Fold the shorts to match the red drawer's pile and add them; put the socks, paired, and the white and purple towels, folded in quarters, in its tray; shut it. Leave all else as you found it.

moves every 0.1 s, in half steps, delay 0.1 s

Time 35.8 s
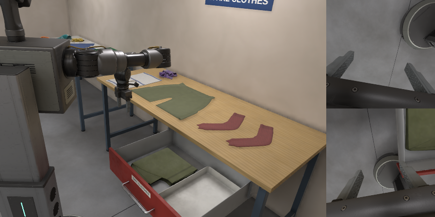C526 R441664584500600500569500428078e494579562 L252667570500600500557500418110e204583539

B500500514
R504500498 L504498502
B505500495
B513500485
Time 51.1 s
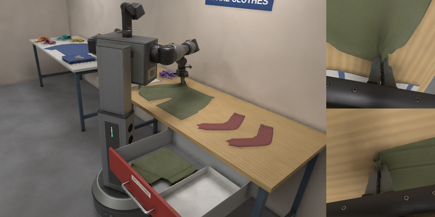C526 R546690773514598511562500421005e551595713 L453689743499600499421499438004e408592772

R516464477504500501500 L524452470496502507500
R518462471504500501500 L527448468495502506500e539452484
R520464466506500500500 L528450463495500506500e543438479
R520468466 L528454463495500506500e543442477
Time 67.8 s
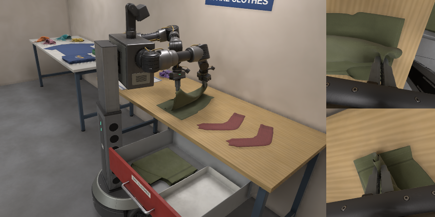C526 R585675723519593531563513423005e558589645 L526657652508599486422497437004e514572720

R485480515501500503500 L472450533504500509500e480450521
R485480515 L473450535506500510500e476440521
R483480516502500501500 L473450535505502512500e474442520
R483480516 L471454534505502512500e476456524
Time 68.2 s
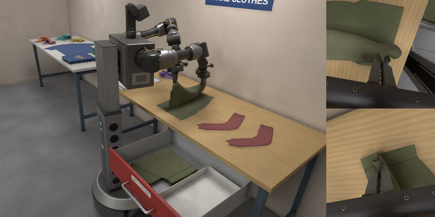C526 R582671726518593531562514423005e556587647 L520647660501599490422494437004e510560725

R483482516 L470458536503500511500e477466527
R482484518502500501500 L469462538506500510500e478468525
R481484519504500502500 L466466543511500513500e474456511
R481484519504500502500 L465470545515500515500e471446496
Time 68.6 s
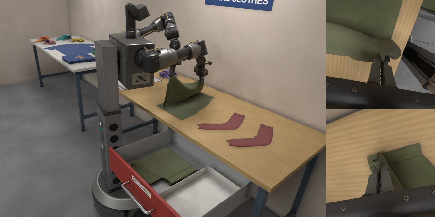C526 R579667730518593532562515423005e555585649 L514638667493600493423491437004e505552730

R481484519505500503500 L464470547519500516500
R481486519506500501500 L463472546519500516500
R479488523506500501500 L461474550519500516500e472454488
R476488524506500501500 L462476552520500517500e469448486
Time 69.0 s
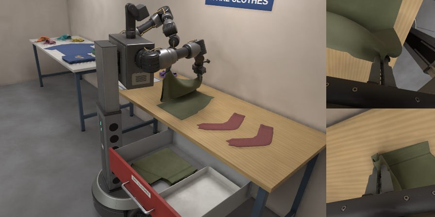C526 R575664734517592535562518424005e553584651 L507632677483598505424490436004e499543730

R475488526505502503500 L461476554519500515500
R477488522505502503500 L461480550518500514500
R485494515 L476488533511500510500
hold
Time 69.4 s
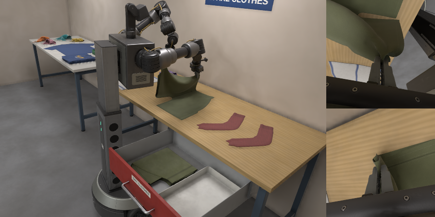C526 R570661739516591538561522424005e551583653 L499627688473595518424491435004e494535729

L500498500
L499500497502500501500
L499500497
hold
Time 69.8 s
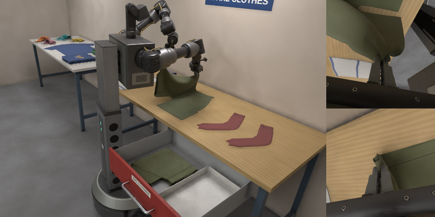C526 R569661740516591539561522424005e551583653 L498626690471593520425490435004e494535729

hold
hold
hold
hold
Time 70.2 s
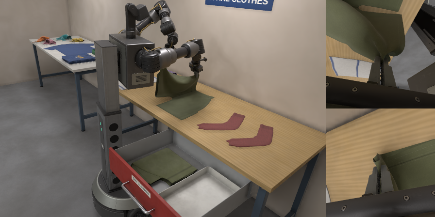C526 R569661740516591539561522424005e551583653 L498627689471593520425490435004e494535728

hold
R499498502
hold
hold
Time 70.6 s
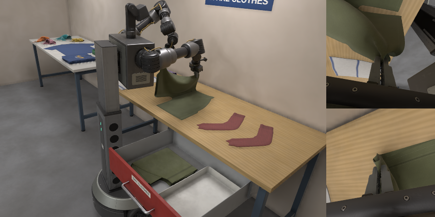C526 R569661740516591539561522424005e551583653 L498627689471593520425491435004e494535728

hold
hold
hold
hold
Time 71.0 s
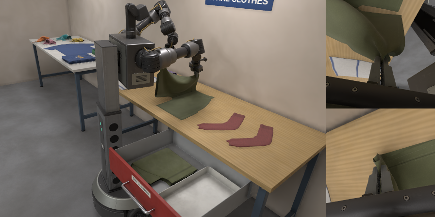C526 R569661740516591539561522424005e551583653 L498627689471593520425490435004e494535728

R500500500
hold
hold
hold
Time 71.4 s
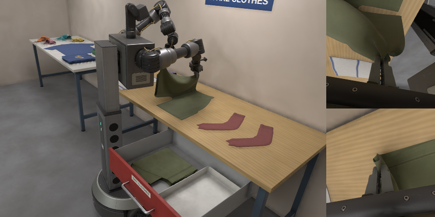C526 R569661740516591539561522424005e551583653 L498627689471593520425490435004e494535728

hold
hold
R509502491 L516502479497500496500
R517506484 L534506457495500493500
R521508477 L542510445494502490500
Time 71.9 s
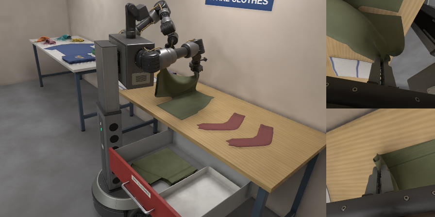C526 R570661739516591539561522424005e551584653 L499627688471594520425491435004e495535727

R521508477 L545512444494502490500
R519506481499498502500 L540516449494500490500
R517508484 L536518453494500490500e514510464
R517510484 L535520455494500490500
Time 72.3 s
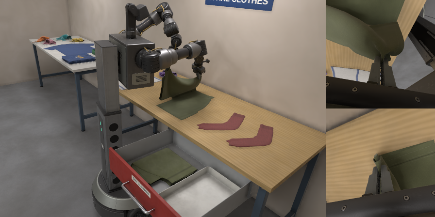C526 R574663735515591539561522424005e554584649 L508629677477596516424493436004e499538720

R516510481 L535520455494502490500
R517510480499500502500 L535524455492502489500
R517512480 L534528457490500488500
R515516483 L533532458490500488500
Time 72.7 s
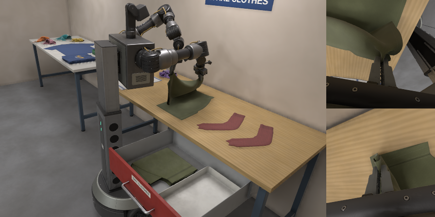C526 R578665731515591538561522424005e557585646 L515634668484598512423495437004e502541713

R515516485 L532536460490500488500
R515516483 L530542459490500488500
R515516483 L529546461490500488500
R515516485 L527548462490500488500e517532484
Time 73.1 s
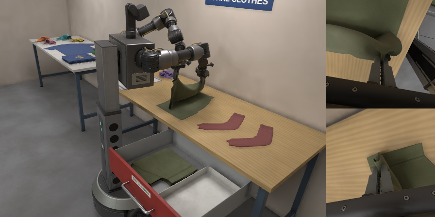C526 R581669727514592538561522424005e560588643 L522643658493600505423497437004e507549708

R515516485 L526550464490500488500
R512518486 L524548467490500488500
R511520488 L522548471490500488500
R511520488 L518550473492500489500
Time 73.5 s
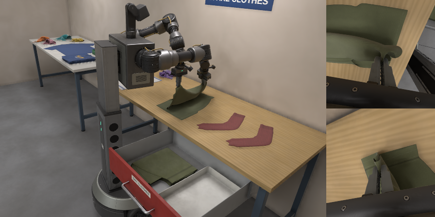C526 R584672724514591538561522424005e561590641 L527652651500600499422499437004e510555705

R513520489 L517550475493500492500
R511522488 L516552477492500494500
R511524488 L515554476492500494500
R510524489 L514554478494500495500
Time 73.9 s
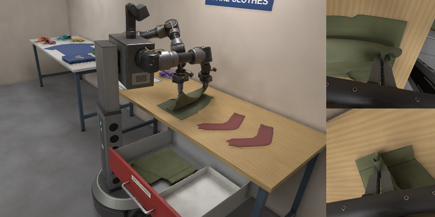C526 R586677722514591538561522424005e562593639 L531663646505600493423500437004e513564703

R508524493 L512556481494500495500e515566497
R507524495e498510504 L508552484494502495500e513568509
R507524495 L506550489494500495500
R506522497500500500500 L504546493496500495500
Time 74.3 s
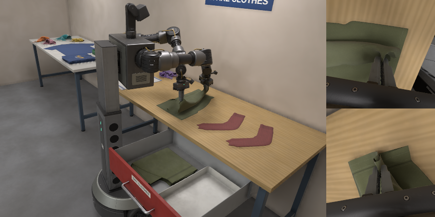C526 R588682720514592538561522424005e562596638 L533674642509599489422500437004e516577703

R503522495 L501542494496500495500e505544507
R502520496 L500538496e504544509
R504520497 L499538497497500496500e503540504
R503522499 L499536497e502544505
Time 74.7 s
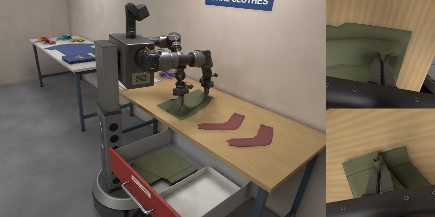C526 R589687719514592538561522424005e562598638 L534684641511598486422500437004e517586704

R501520498e498512499 L499532497e500548509
R500512500e498510504 L498520499e503534508
hold
hold
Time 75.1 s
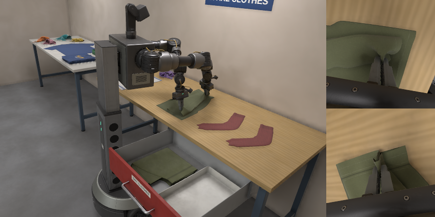C526 R590690719514592538561522424005e562601639 L534690640512598485422500437004e517595705

hold
hold
R496486503 L493472510501510498500e501496516
R493472505 L487446520503518499500
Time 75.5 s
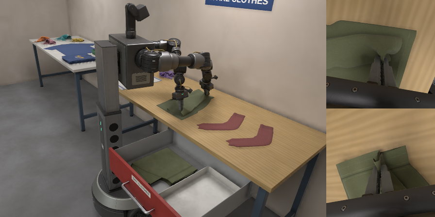C526 R590691719514592538561522424005e562601639 L534690640512598485422500437004e517595705

R491462509498500499500 L484434526505522498500
R490464511 L482434527507522499500
R490466511 L480436526507524499500
R491470509 L482440527504522500500
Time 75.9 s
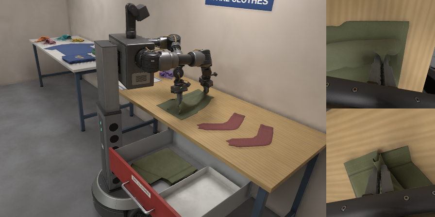C526 R588684720515592537562521424005e562597640 L531678645512598486414503449004e517587710

R491472509 L481442528504522500500
R490474511498500499500 L479444527504524500500e488440523
R489474512 L478446529506528501500
R485476512 L475446530508530502500
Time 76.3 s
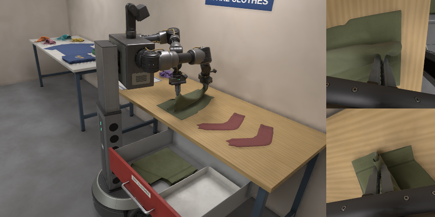C526 R587678722515592536562520424005e561593641 L527666651510599488407505464004e515576716

R485476515 L474446532507532504500
R485478515 L474448532507532504500
R485478515 L474448536507532504500
R483480516 L473450535507532504500
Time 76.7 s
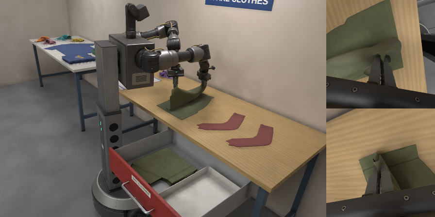C526 R584673725515592536562520424005e559589643 L522654657506599491401505486004e512565721

R482480518 L471452534507532504500
R484480519 L471454534507532504500
R485482517 L473460535507532504500e475456523
R485484517 L474462536508532502500
